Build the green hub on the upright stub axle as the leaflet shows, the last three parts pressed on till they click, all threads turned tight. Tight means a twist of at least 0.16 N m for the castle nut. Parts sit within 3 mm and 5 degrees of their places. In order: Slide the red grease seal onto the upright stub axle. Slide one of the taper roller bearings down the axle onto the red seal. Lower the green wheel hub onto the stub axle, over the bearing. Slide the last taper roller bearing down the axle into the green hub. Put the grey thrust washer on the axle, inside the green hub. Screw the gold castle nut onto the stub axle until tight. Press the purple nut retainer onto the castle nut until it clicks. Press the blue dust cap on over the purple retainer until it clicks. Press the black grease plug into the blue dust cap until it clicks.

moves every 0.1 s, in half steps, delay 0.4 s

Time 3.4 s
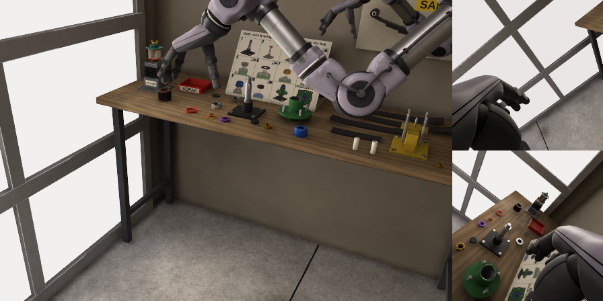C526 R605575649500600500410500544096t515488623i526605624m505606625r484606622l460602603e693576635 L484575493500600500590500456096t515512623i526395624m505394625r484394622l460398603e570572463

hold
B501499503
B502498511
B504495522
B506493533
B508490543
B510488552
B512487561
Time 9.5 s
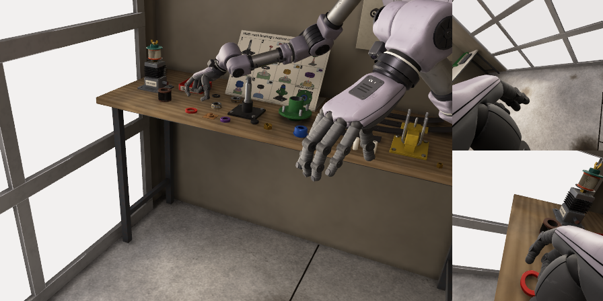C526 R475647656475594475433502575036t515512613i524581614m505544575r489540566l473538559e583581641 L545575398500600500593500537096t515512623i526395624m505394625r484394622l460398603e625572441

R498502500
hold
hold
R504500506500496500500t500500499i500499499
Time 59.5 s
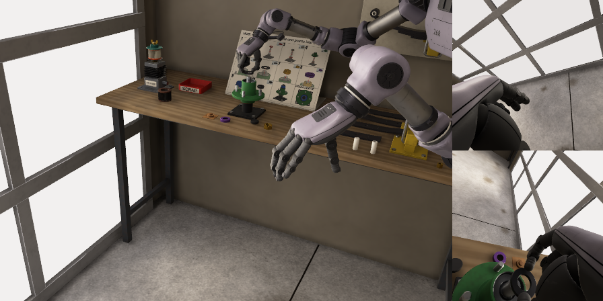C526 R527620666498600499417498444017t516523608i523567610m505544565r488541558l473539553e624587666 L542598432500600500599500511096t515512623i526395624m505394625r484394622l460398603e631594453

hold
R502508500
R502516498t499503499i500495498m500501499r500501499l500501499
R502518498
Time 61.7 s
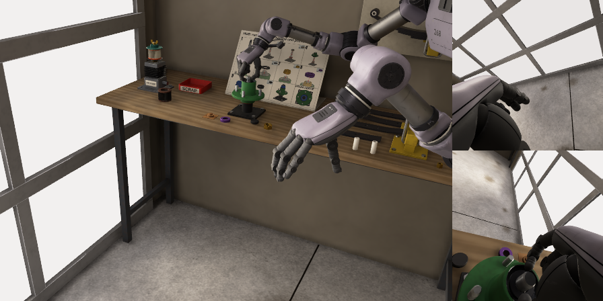C526 R528626665499600499418498443019t514522609i523568610m505545564r488542557l472540552e625589664 L542598432500600500599500511096t515512623i526395624m505394625r484394622l460398603e631594452

R541496421500486498500m500500504r500499504
R537508429500490498500i500501499
R523506454500494500500l500500501
R509502479m500500501
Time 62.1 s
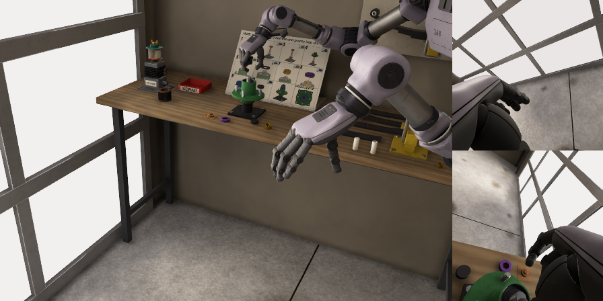C526 R531615658499600500423499437028t515517608i523575610m505543571r489541563l473538557e627587668 L542598432500600500599500511096t515512623i526395624m505394625r484394622l460398603e631594452

R504500494
hold
hold
hold
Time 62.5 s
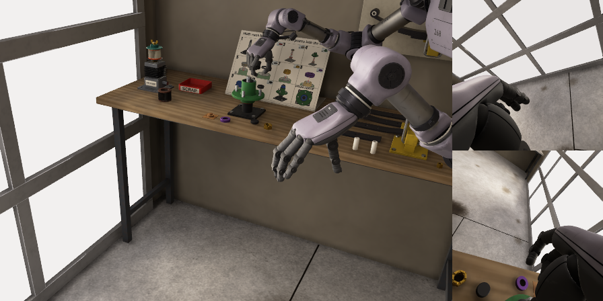C526 R537616647499600500426499433029t515516609i524576609m505543574r489540566l473538559e631590667 L542598432500600500599500511096t515512623i526395624m505394625r484394622l460398603e631594452

hold
Rt500500501i500501502m500500501
Rt500496508i500507510m500501512
Rt500487514i501518515m500513534
Rt500477513i502522512m500544546
Rt500477506i501517505m500557535
Rm500540514
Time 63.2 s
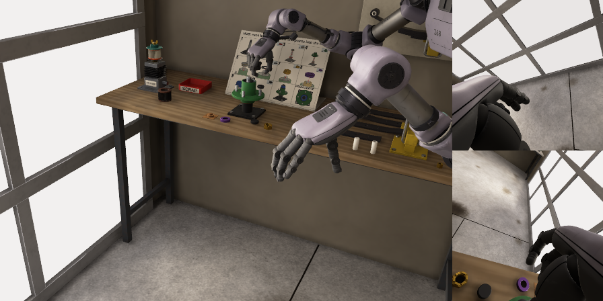C526 R537616647499600500426499433029t515516609i524578611m505543575r489540566l473538559e632590667 L542598432500600500599500511096t515512623i526395624m505394625r484394622l460398603e631594452

Ri500504499m500523501
hold
hold
Rm500502500
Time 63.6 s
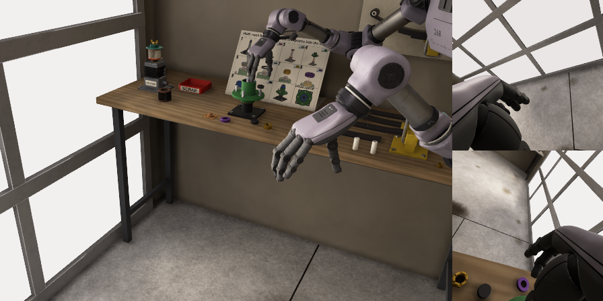C526 R537616647499600500426499433092t515491624i526603625m505592626r489540566l473538559e632590667 L542598432500600500599500511096t515512623i526395624m505394625r484394622l460398603e631594452

R502506496t500507501i499495501m500496500
R505520490500498500500t500511501i499491501m500492500
R511540479500494500500t500512501i499489501m500490500
R518566467500492498500t500511500i499490500m500490500
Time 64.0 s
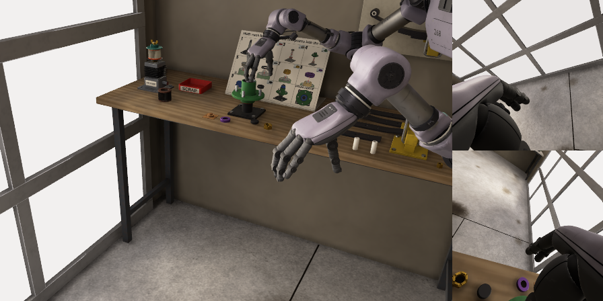C526 R537616647499600500426499433096t515488623i526606624m505606625r489540566l473538559e632590667 L542598432500600500599500511096t515512623i526395624m505394625r484394622l460398603e631594452

R521584456500490498500t500511500i499490500m500490500
R523588452500490500500t500511500i499490500m500489500
R525588452500490500500t500507500i499490500m500489500
R525590454502490500500t500505500i500496500m500495500
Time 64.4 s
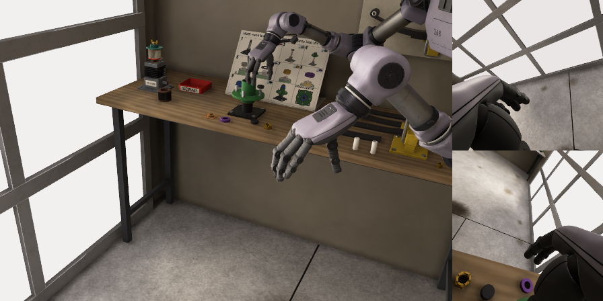C526 R538623644499600500428499430080t515500624i525594626m505596625r489540566l473538559e634595663 L542598432500600500599500511096t515512623i526395624m505394625r484394622l460398603e631594452

R521578458502490500500t500504500i500496500m500495500
R514552471500494500500t500502500m500498500
R507530485500496500500t501514498i499491499m500492498r500500499l500500499
R504512496t500501500i500499500m500498500r500500501l500499500
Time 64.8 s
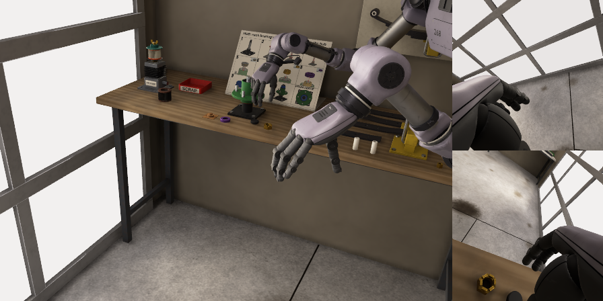C526 R544642633500600500434500425055t515512624i524582626m505583625r489540566l473538559e638606651 L542598432500600500599500511096t515512623i526395624m505394625r484394622l460398603e631594452

Ri500501500r500500501
Rl500500501
hold
R500506500t500503500i500496500m500497500
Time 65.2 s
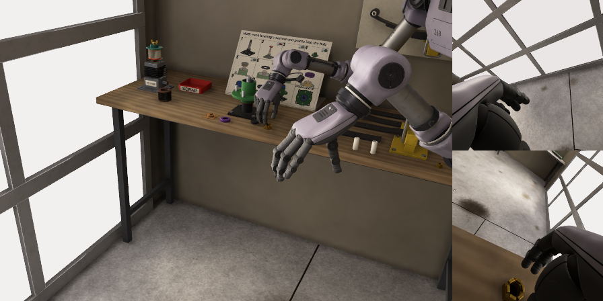C526 R546652628500600500437500422040t516521624i523575625m505577624r489540565l473538559e640609646 L542598432500600500599500511096t515512623i526395624m505394625r484394622l460398603e631594452

R500520498t500507500i499493500m500493500
R502528498500498500500t500510500i499490500m500490500
R502522498t500511500i499490500m500490500
R500512500t500511500i499494500m500490500
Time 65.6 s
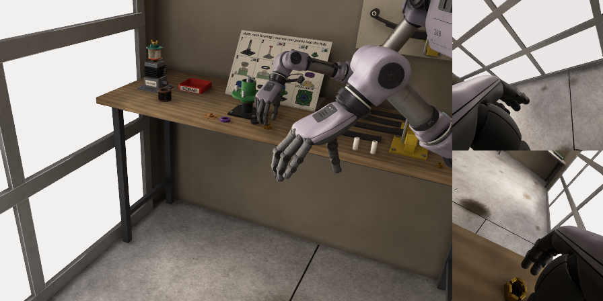C526 R546653628500600500437500422047t515516624i523578625m505578625r489540566l473537560e640609646 L542598432500600500599500511096t515512623i526395624m505394625r484394622l460398603e631594452

Rt500499500i500499500m500499500
Rt501509497i500495498m500496498r500500499l500500499
Rt502520494i499490497m500492496r500500497l500500497
R500494500500502500500t503529490i499486496m500488495
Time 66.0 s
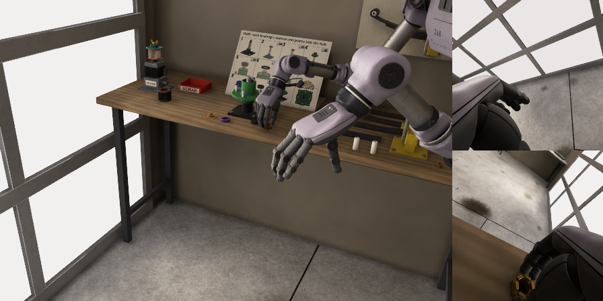C526 R547657628500600500438500422027t515526625i522568626m505568626r489540566l473538560e640610644 L542598432500600500599500511096t515512623i526395624m505394625r484394622l460398603e631594452

R500478500t502527490m500488495r500500497l500500497
R497456508500506500500t502528490i499484496m500486495r500500497
R488434523500510500500i499484495r500500497l500500498
R479422540500512500500t503527490r500500497l500500498
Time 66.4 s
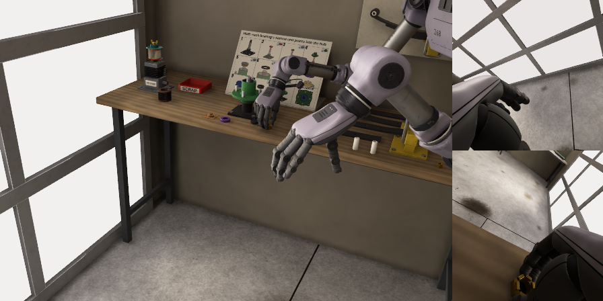C526 R547657628500600500438500422025t515527624i522566625m505566625r489540564l473538558e640610644 L542598432500600500599500511096t515512623i526395624m505394625r484394622l460398603e631594452

R472420556500514500500
R468424564500514500500r500501497l500501498
R467424567500514500500
R467424567500514500500
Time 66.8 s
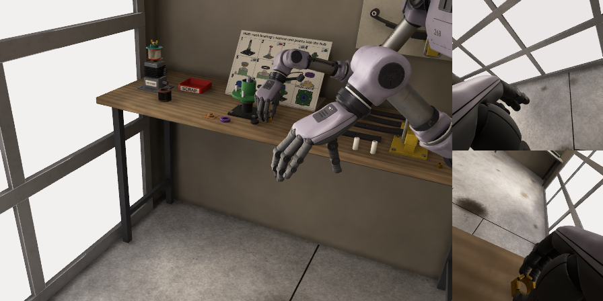C526 R545646631500600500433500425024t514527624i522566626m505566625r489540561l473538555e639606651 L542598432500600500599500511096t515512623i526395624m505394625r484394622l460398603e631594452

R467424567500514500500r500501499l500501498
R467430569500514500500
R465442571500516500500
R468464564500514500500r500501499l500501499
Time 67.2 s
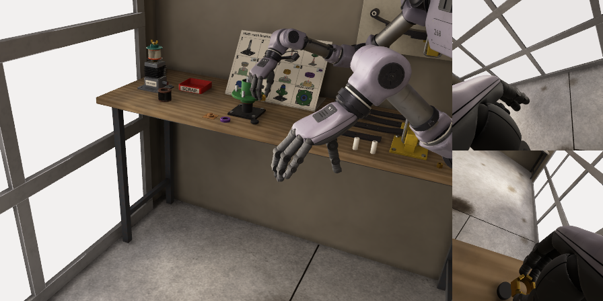C526 R538630645500600501426500433024t514527624i522566625m505566625r488541557l473538553e633595662 L542598432500600500599500511096t515512623i526395624m505394625r484394622l460398603e631594452

R475490548500510500500
R486508527
R495508510
hold
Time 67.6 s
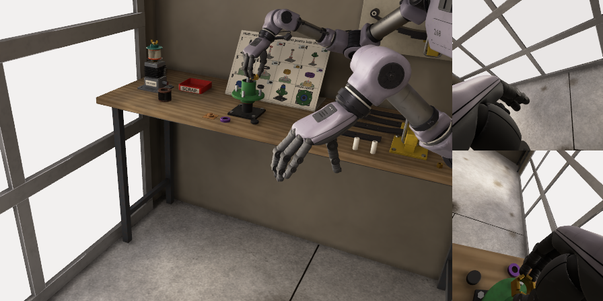C526 R531616660500600500419500442024t514527624i522566625m505566625r488542557l472539551e627586668 L542598432500600500599500511096t515512623i526395624m505394625r484394622l460398603e631594452

hold
hold
R500508498
R500516498
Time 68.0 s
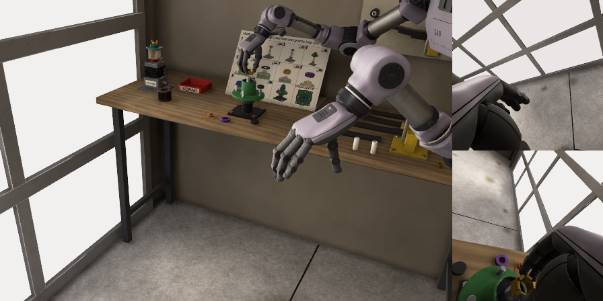C526 R528616665500600500417500444024t514527624i522566625m505566625r488543556l472540550e625586667 L542598432500600500599500511096t515512623i526395624m505394625r484394622l460398603e631594452

R500518498
R500514500t505528490
R500518500
R500522500500508500500
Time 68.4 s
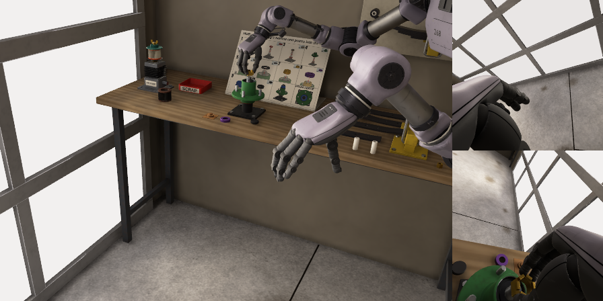C526 R528618665500600500417500444024t514527624i522566625m505566625r488543556l472540550e625587666 L542598432500600500599500511096t515512623i526395624m505394625r484394622l460398603e631594452

R500516500500546500500
R498506500502586500500
R498504500502604500500
R498504500500602500500
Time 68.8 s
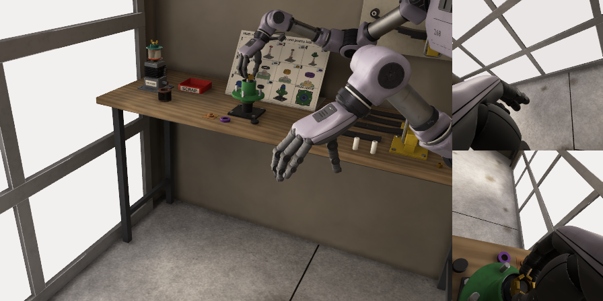C526 R528622664500600500416500446024t516527624i522566625m505566625r488543556l472540550e626588665 L542598432500600500599500511096t515512623i526395624m505394625r484394622l460398603e631594452

R500502500500568502500t502528490m500488495
hold
hold
hold
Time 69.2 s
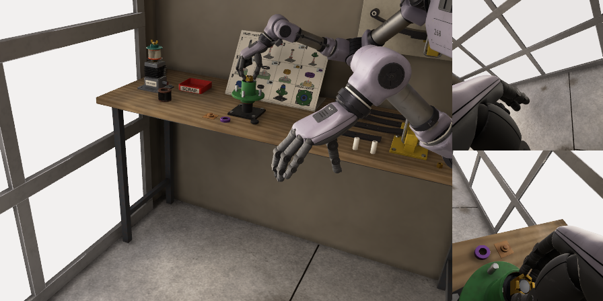C526 R528622665500600500401500512024t516527624i522566625m505565625r488543556l472540550e630598658 L542598432500600500599500511096t515512623i526395624m505394625r484394622l460398603e631594452

R500502500500498498500t502521493i499489497m500491496
R500502502500492498500t500507498i500496499m500497499
R498502502500490500500t500499500i500501500m500501500
R494502502500490500500
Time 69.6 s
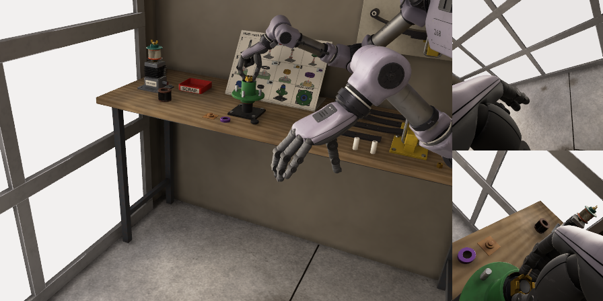C526 R528622664500600500403500522024t516527624i522566625m505565625r488543556l472540550e630599655 L542598432500600500599500511096t515512623i526395624m505394625r484394622l460398603e631594452

R488502501500490500500i500501500m500501500
R484500501500490500500t500501500i500501500m500502500
R480500499500490500500t500501499i500503500m500503500
R476500498500490502500t500500499i501506500m500506500r500499503l500499503
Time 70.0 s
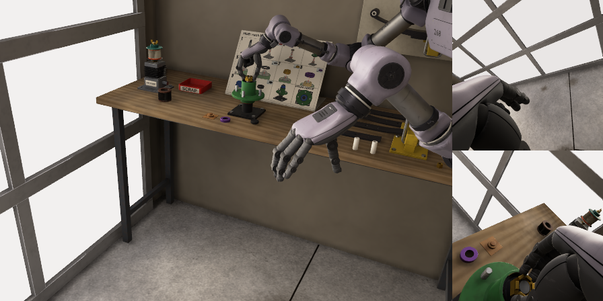C526 R527623665500600500401500516028t516523625i522567625m505566625r488543556l472540550e629598656 L542598432500600500599500511096t515512623i526395624m505394625r484394622l460398603e631594452

R467500486500490502500t499501499i501509500m500509500r500499505l500499504
R458500477500490502500t499502499i501511500m500511500r500499505l500499504
R451498481500490502500t500503499i501511500m500511500r500499505l500499505
R452496497500490502500t499505500i501511500m500511500r500499505l500499504
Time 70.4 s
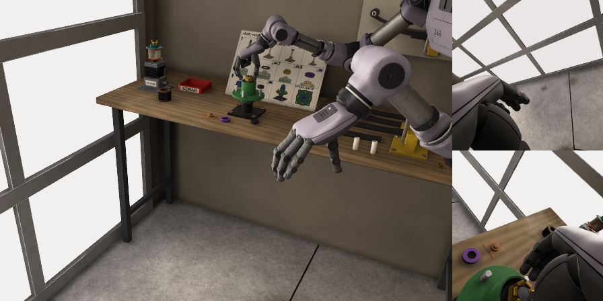C526 R524623665501600500400501509043t516512625i523570625m505570625r488543556l472540551e626597655 L542598432500600500599500511096t515512623i526395624m505394625r484394622l460398603e631594452

R463496523502490502500t496503500m500508500r500499504l500499504
R483496537502490502500
R507500538500490500500t494498500
R524502530500490500500t495495500
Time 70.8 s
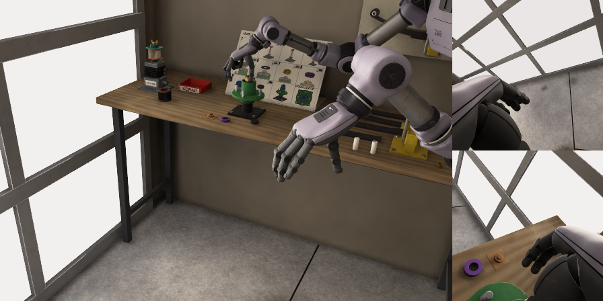C526 R515623661501600499400501502063t518507624i524584625m505584625r489541564l473538557e616596648 L542598431500600500599500511096t515512623i526395624m505394625r484394622l460398603e631594452

R537502513500490500500t496492500
R542504495500488500500t498490500
R534504474500490500500t501490500
R519502459500490500500t503492500
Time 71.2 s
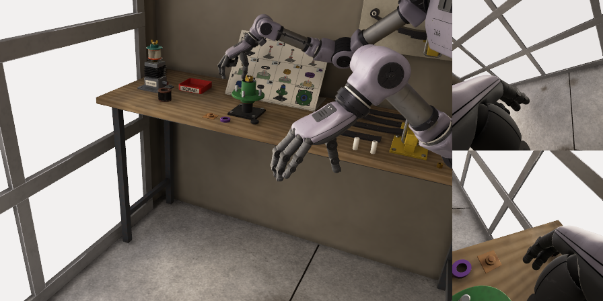C526 R515623668500600500400500495060t513513624i524588625m505588625r489540566l473538560e616593653 L542598432500600500599500511096t515512623i526395624m505394625r484394622l460398603e631594452

R497502454498490500500t505496500
R477500462498490500500t506501500
R464498478500490500500t506505501
R460498497500490500500t503508501
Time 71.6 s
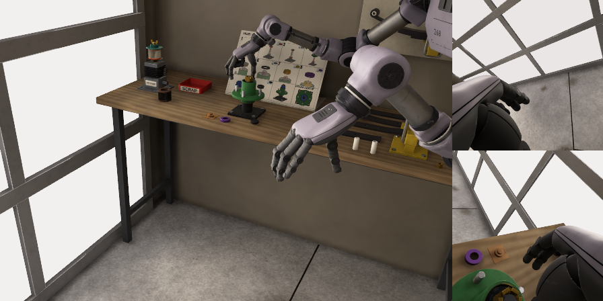C526 R522623664500600501401500487073t509500624i524588625m505588625r489540566l473538560e623595656 L542598432500600500599500511096t515512623i526395624m505394625r484394622l460398603e631594452

R465496518500492500500t499510500
R480496535500490502500t495510500
R505498542502488502500t493505500
R525500536502490500500t492499500
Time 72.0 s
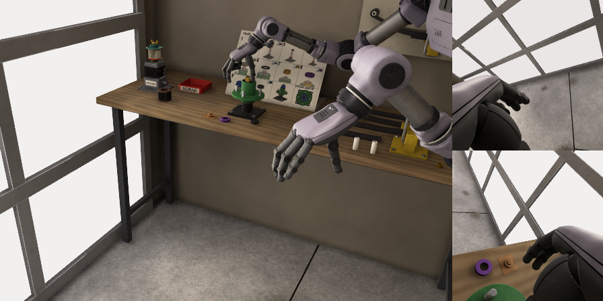C526 R516624658501600500402501479076t521497624i524588625m505588625r489540566l473538560e616594650 L542598432500600500599500511096t515512623i526395624m505394625r484394622l460398603e631594452

R539504515500490500500t493494500
R544504495500490500500t496490500
R536504473500490498500t500488500
R521504458498490498500t504489500
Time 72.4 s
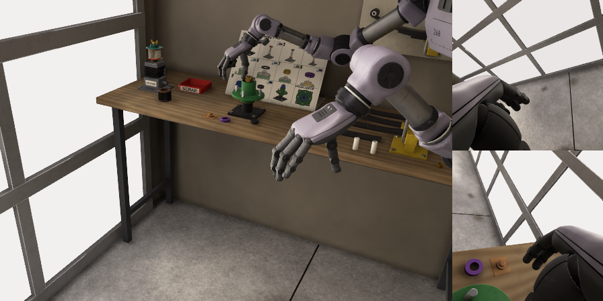C526 R515623665500600501404500473058t516516624i524588625m505588625r489540566l473538560e615591654 L542598432500600500599500511096t515512623i526395624m505394625r484394622l460398603e631594452

R497502454498490500500t507495500
R477500462498490500500t508500501
R464498476498490500500t506504501
R460496497500490502500t502508501
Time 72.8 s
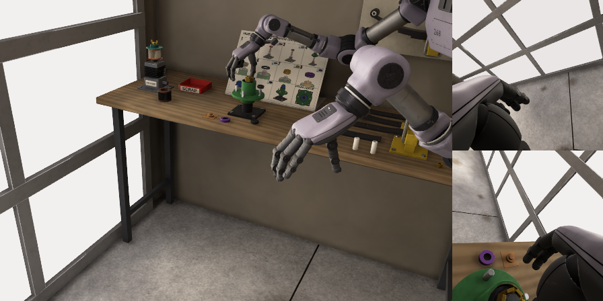C526 R522623662500600501406501465072t508501623i524588625m505588625r489540566l473538560e622593658 L542598432500600500599500511096t515512623i526395624m505394625r484394622l460398603e631594452

R467496518500490502500t497510501
R480496535500490502500t495510500
R503496542502488500500t493504500
R525500536502488500500t490497499
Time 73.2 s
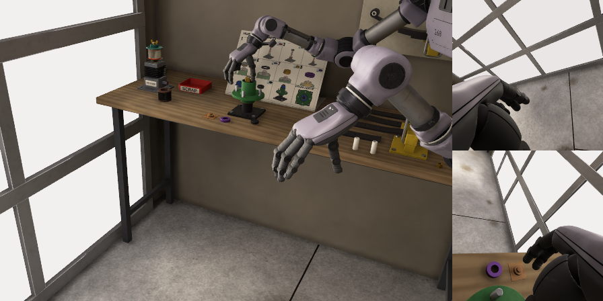C526 R517624656501600500409500459075t523498624i524588625m505588625r489540566l473538560e615592652 L542598432500600500599500511096t515512623i526395624m505394625r484394622l460398603e631594452

R539504517502490500500t491492500
R546504499500490498500t495487500
R538504475500490498500t500487500
R523504458498490500500t505490500
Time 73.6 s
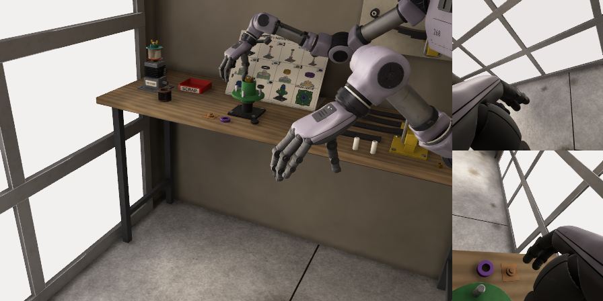C526 R516623663500600500412500452056t516517624i524588625m505588625r489540566l473538560e613589655 L542598432500600500599500511096t515512623i526395624m505394625r484394622l460398603e631594452

R499502454498490500500t507496500
R479500461498490500500t508502500
R464498478498492500500t506506500
R458496497500490500500t500508500
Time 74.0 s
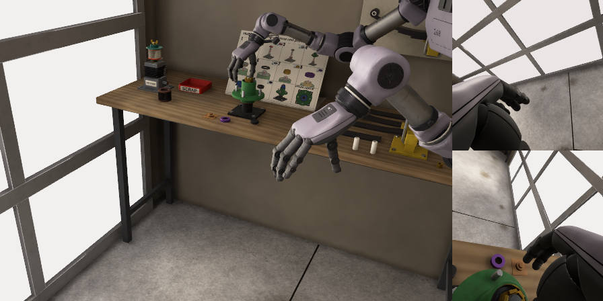C526 R523623660500600501416500446074t508499623i524588625m505588625r489540566l473538560e620591659 L542598432500600500599500511096t515512623i526395624m505394625r484394622l460398603e631594452

R465496518500490502500t495508501
R481494537502490502500t494505501
R507498544502488500500t492500500
R526500534500488500500t492495500
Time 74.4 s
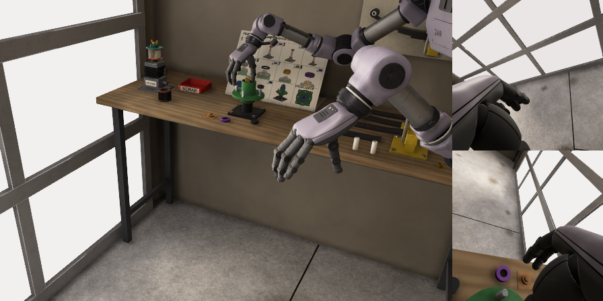C526 R518624654501600500420501440072t524501624i524588625m505588625r489540566l473538560e612590652 L542598432500600500599500511096t515512623i526395624m505394625r484394622l460398603e631594452

R541504517500490500500t493490500
R546504497500490498500t498487500
R538504475500490498500t503488500
R523502460500490500500t507493500
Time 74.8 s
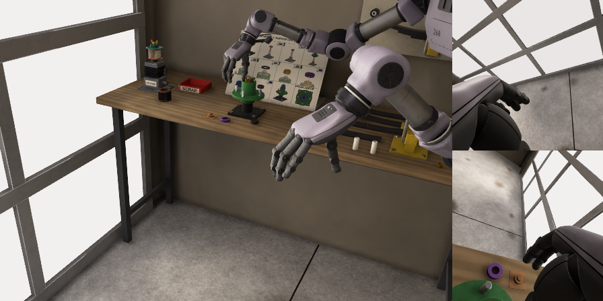C526 R517623661500600500425500434057t513516624i524588625m505588625r489540566l473538560e610586654 L542598432500600500599500511096t515512623i526395624m505394625r484394622l460398603e631594452

R499502456498490500500t507499500
R483500459498492500500t507504501
R485498457498494500500t508510501
R497498458t507515501
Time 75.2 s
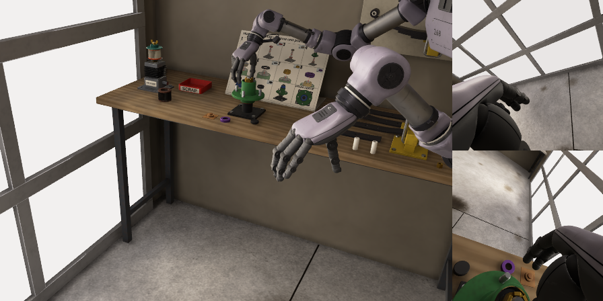C526 R525623658500600501430501429076t509497623i524588625m505588625r489540566l473538560e617589658 L542598432500600500599500511096t515512623i526395624m505394625r484394622l460398603e631594452

R521498482t507521501
R542502529t501512500
R531500572t498502500
R502498580t497498501
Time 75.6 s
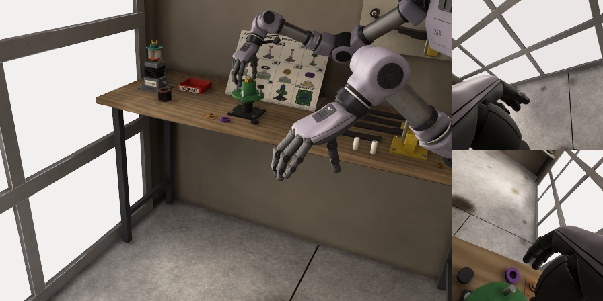C526 R524623651500600501433500425075t517498624i524588625m505588625r489540566l473538560e615591654 L542598433500600500599500511096t515512623i526395624m505394625r484394622l460398603e631594453

R489498549t497497501
R495498518
Rt499499500
hold
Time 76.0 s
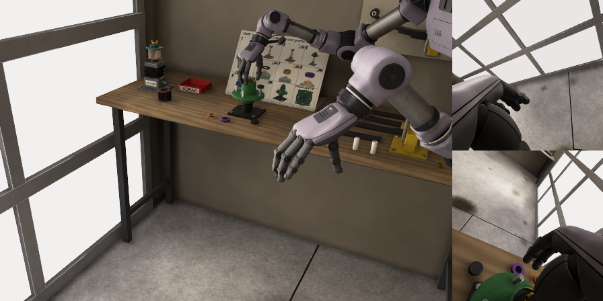C526 R529623662500600500433500425066t517507624i524588625m505588625r489540566l473538560e620587663 L542598432500600500599500511096t515512623i526395624m505394625r484394622l460398603e631594452

R498500500500502500500t500501500i500498500m500498500
R500500500500510500500t500504500i500495500m500495500
R502500500500518500500t500508500i499492500m500492500
R502500500500522500500t500510500i499490500m500490500
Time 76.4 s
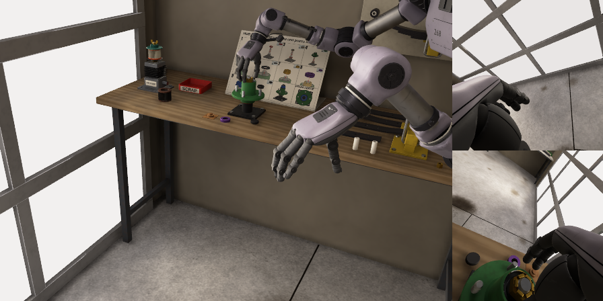C526 R528623665500600500433500425068t515505625i524588625m505588625r489540566l473538560e619586663 L542598432500600500599500511096t515512623i526395624m505394625r484394622l460398603e631594452

R502500500500522500500t500511500i499489500m500489500
Rt500510500i499489500m500489500
R500500500500504500500t500510500i499489500m500489500
Rt500510500i499490500m500489500
